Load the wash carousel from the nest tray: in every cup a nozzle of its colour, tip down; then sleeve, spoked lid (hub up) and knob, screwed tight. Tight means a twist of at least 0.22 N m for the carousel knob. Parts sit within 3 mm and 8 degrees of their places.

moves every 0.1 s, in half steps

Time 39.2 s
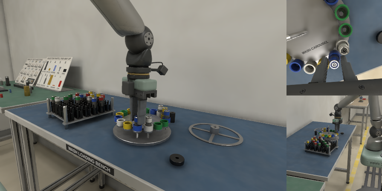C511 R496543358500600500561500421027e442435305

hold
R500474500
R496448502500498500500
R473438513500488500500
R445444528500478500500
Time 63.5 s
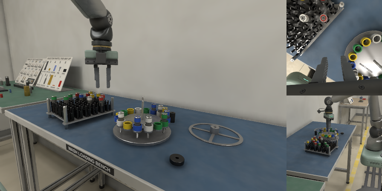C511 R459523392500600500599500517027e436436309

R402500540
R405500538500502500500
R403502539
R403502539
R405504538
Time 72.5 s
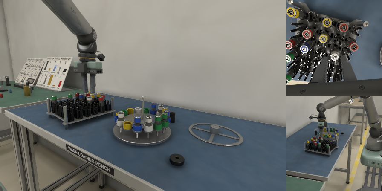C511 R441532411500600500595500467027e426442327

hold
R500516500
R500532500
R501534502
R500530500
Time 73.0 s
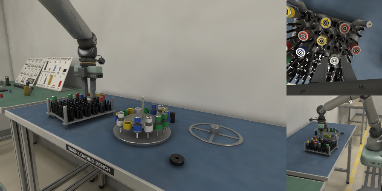C511 R441537411500600500595500467027e426443329

R500520500
R500510500
R500504500
R500502500
R500502500502500499473
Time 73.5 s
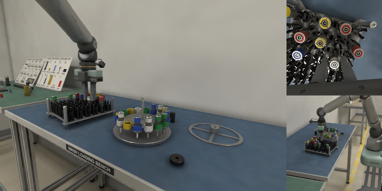C511 R441541411500600500595500467027e426444330

hold
hold
hold
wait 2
R500474500
R500444500
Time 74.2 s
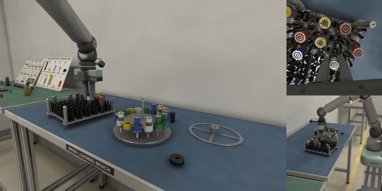C511 R441539411500600500595500467018e426443329

R504420498
R514408498e504488476
R542418491
R569442487
R592470483
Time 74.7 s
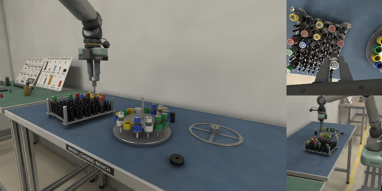C511 R450518409500600501595500467018e429440323

R599492480
R602500481
R602500481
R603502480
R601508479
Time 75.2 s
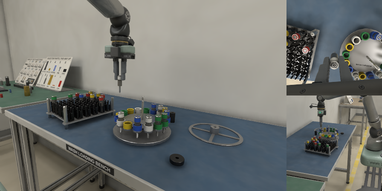C511 R479517403500600501595500468018e437441325

R589530482
R574550487
R545554492
R515546495
R502526499
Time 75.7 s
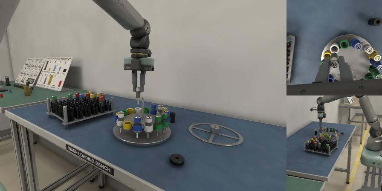C511 R495528400500600501595500467018e442444331

hold
hold
hold
R500516500e494506510
R500534500
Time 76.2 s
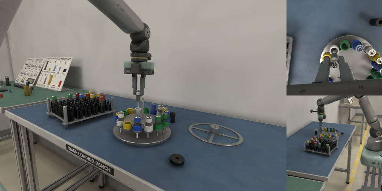C511 R495531400500600501595500467018e442445332

R498544501
R500542500
R500538500
R500528500
R499516498
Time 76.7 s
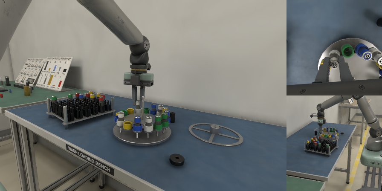C511 R495542400500600500595500468018e442447335

R500510500500500500510
R500504500500500500509
hold
hold
hold
hold
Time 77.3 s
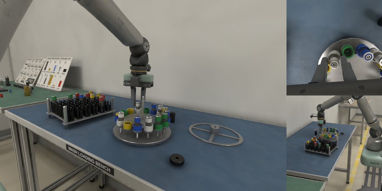C511 R495543400500600500595500468027e442447336

R500476500
R496452500
R472438502500506500500
R445440506498510501500
R419462507498512501500
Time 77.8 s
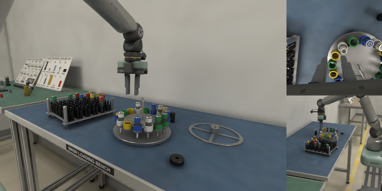C511 R488530401500600500593500464027e439444330

R406486507500514500500
R400498508500516500500
R400500508500516500500
R400500509500514500500
R400500509500514500500
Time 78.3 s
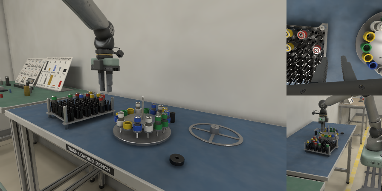C511 R461529403501600500587500451027e431440323

R398502508498516501500
R398500508499516503500e468500493
R400498508501516502500
R400500508500514500500
R400500509500514500500
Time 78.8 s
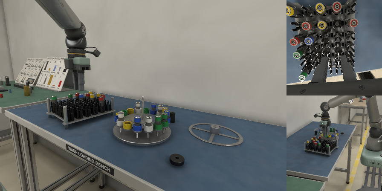C511 R430529406500600500578500437027e423440320

R400502509500514500500
R400504509500514500500
R404506508501512502500
R426514506501508502500
R453520504500504500500
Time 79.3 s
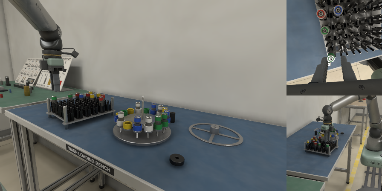C511 R406531408500600500570500429027e415442323

R477514502500502500500
hold
hold
hold
R500516500
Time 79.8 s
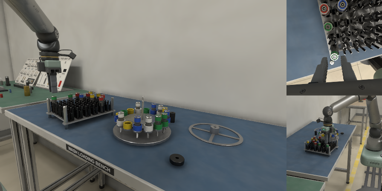C511 R404533408500600500570500428027e414443323

R500532500
R501534502
R500528500
R500520500
R500512500
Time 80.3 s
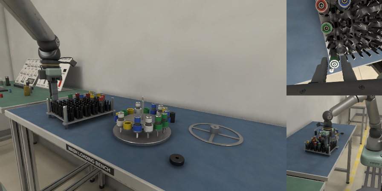C511 R404540408500600500570500428027e413444326

R500506500
hold
hold
R500500500500500500473
hold
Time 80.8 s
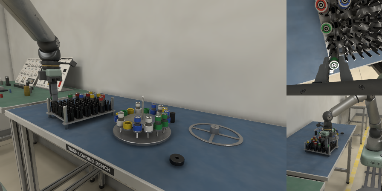C511 R404541408500600500570500428018e412444326

hold
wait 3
R500474500
R500446500
R504420498500504500500e509488476
R511410499500510500500e510486475
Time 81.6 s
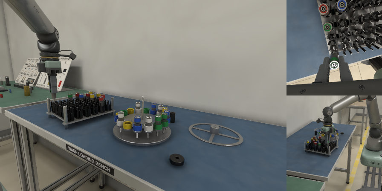C511 R404533408500600500570500428018e414443322

R539420497500512500500
R571442495500512500500
R590468493498512501500
R599490493498512501500
R603500493500512500500
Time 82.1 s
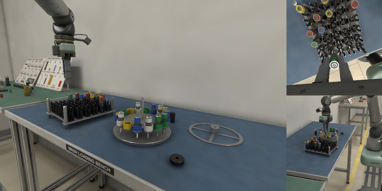C511 R421517407500600500561500421018e422439318

R602500492500512500500
R602500492500514500500
R603500493499514498500
R602498492499514498500
R600500492500514500500
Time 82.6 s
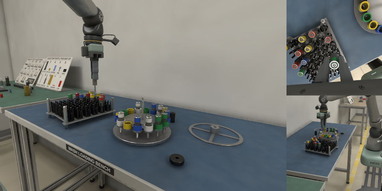C511 R453517404500600500549500413018e428439319

R602500492502512499500e514508520
R601500494502512499500
R601498494500514500500
R603500493499514498500
R602502492499512498500
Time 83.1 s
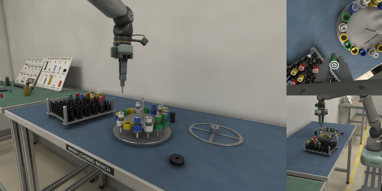C511 R481517402500600500537500407018e434442327

R598508491500510500500
R590530493500510500500
R573552494502510499500
R543554497502508499500
R514544498
